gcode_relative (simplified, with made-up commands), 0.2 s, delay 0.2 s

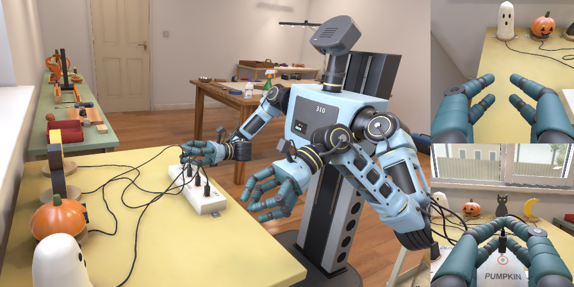R 559 -82 839, 100 1 10, 0 -100 6, 0, tips 19 -1 130, 19 7 133, -19 11 130, -19 -11 130. L 556 294 873, 82 0 -57, 0 -100 0, 22, tips 18 19 131, 19 -19 131, -19 -19 131, -19 19 131. Base. Camera 871 679 1187, -45 -82 -35, -89 46 7

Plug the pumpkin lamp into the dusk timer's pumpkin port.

T1 G91 G1 X-0.4 Y0.0 Z-4.1
T2 G91 G1 X0.0 Y0.0 Z0.0 A0.0 B0.0 C0.0 S21.8
